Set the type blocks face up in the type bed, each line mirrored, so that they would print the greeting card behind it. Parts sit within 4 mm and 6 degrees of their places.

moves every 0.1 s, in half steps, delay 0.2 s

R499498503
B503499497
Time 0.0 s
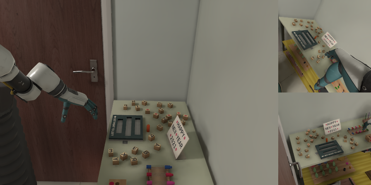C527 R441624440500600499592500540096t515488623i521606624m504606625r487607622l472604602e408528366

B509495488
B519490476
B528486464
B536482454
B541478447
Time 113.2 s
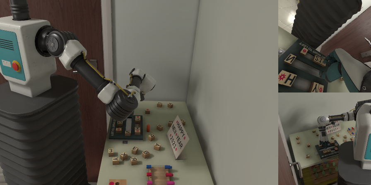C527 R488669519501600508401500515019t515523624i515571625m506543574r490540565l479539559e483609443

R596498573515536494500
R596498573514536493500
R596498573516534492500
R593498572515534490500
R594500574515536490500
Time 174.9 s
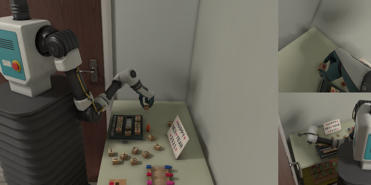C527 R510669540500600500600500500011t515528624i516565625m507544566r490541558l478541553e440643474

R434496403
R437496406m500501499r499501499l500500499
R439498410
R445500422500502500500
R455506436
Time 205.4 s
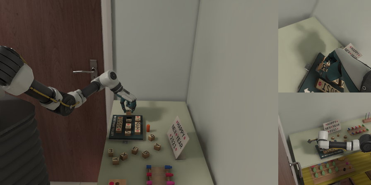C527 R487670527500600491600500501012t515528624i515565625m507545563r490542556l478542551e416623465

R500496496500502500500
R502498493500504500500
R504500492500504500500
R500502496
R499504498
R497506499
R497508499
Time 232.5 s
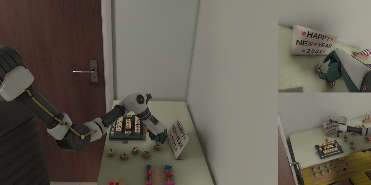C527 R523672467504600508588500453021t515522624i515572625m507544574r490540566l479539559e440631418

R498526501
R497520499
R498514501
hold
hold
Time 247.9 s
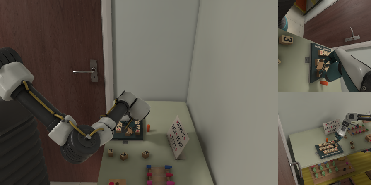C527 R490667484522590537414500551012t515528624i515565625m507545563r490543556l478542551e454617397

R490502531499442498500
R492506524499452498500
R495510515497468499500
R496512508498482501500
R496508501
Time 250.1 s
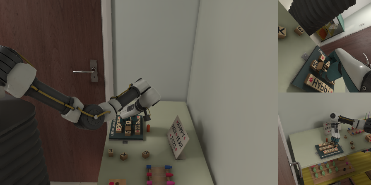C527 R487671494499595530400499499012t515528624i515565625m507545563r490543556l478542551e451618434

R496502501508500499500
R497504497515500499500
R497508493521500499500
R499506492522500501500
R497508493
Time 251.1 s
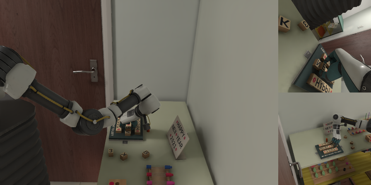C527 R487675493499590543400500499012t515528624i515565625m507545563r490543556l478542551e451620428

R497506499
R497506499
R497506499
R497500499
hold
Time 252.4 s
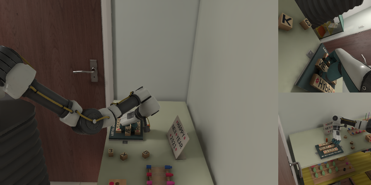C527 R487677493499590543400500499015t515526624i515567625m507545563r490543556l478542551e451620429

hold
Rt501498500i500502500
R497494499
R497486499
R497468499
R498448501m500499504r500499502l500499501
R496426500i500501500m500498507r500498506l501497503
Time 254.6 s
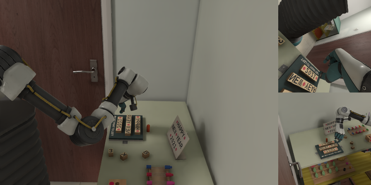C527 R472650493499591542400500499019t515523624i515571625m507543574r490540566l479539559e454620413

hold
hold
hold
hold
hold
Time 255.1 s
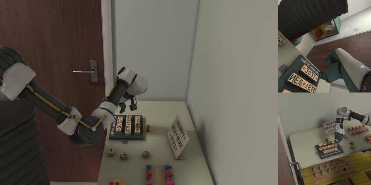C527 R472650493499591542400500499019t515523624i515571625m507543574r490540566l479539559e454620413

done
